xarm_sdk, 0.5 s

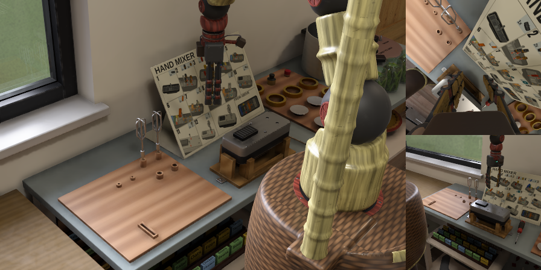R 608 -277 209, -2 -2 -100, 73 -68 0, 53. Base. Camera -334 888 1038, 53 -64 -55, -75 -66 5
arm.set_servo_cartesian([607.6, -277.1, 209.4, 179.9, 1.4, 47.1])
arm.set_gripper_position(339)
base.move(0.0, 0.0, 0.0)

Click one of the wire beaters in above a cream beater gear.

arm.set_servo_cartesian([648.4, -160.1, 225.0, 180.3, 1.7, 66.7])
base.move(0.1, -0.1, 0.0)
